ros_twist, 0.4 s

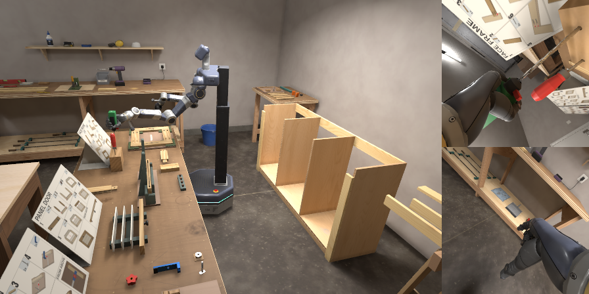R 540 -364 40, 10 -2 -100, 53 -84 7, 72, tips 15 -12 123, 15 105 124, 6 43 74, -10 40 66, -21 39 60. L 603 693 285, -12 99 2, -99 -12 11, 0, tips 17 -37 119, 21 -50 122, 5 -43 120, -12 -46 120, -30 -55 110. Base. Camera -57 2323 924, -2 -91 -42, -100 1 3

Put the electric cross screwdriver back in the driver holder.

right_twist: {linear: {x: 0.000, y: 0.000, z: 0.000}, angular: {x: 0.00, y: 0.00, z: 0.00}}
right_gripper: {position: 0.072}
right_thumb: {thumb_x: 0.000, thumb_y: 0.000, thumb_z: 0.000}
right_index: {index_x: 0.000, index_y: 0.000, index_z: 0.000}
right_middle: {middle_x: 0.000, middle_y: 0.000, middle_z: 0.000}
right_ring: {ring_x: 0.000, ring_y: 0.000, ring_z: 0.000}
right_little: {little_x: 0.000, little_y: 0.000, little_z: 0.000}
left_twist: {linear: {x: 0.000, y: -0.001, z: -0.039}, angular: {x: 0.00, y: 0.00, z: 0.00}}
left_gripper: {position: 0.000}
left_thumb: {thumb_x: 0.000, thumb_y: 0.000, thumb_z: 0.000}
left_index: {index_x: 0.000, index_y: 0.000, index_z: 0.000}
left_middle: {middle_x: 0.000, middle_y: 0.000, middle_z: 0.000}
left_ring: {ring_x: 0.000, ring_y: 0.000, ring_z: 0.000}
left_little: {little_x: 0.000, little_y: 0.000, little_z: 0.000}
cmd_vel: {linear: {x: 0.000, y: 0.000}, angular: {z: 0.000}}
